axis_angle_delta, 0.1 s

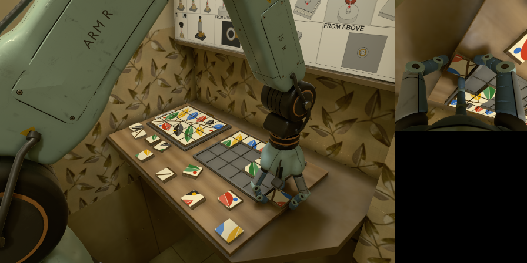R 399 -165 828, 0 0 -100, 32 95 0, 56, tips 0 -36 147, 31 18 146, -30 18 146. Base. Camera -68 -288 1294, 70 50 -51, 54 -84 -9

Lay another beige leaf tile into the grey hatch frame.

position: -0.1 0.0 -0.2; rotation: 0.01 0.99 -0.12 0.2; gripper: 5.6; thumb: 0.0 0.0 0.0; index: 0.0 0.1 0.1; middle: -0.1 0.0 0.1
base: 0.0 0.0 0.0
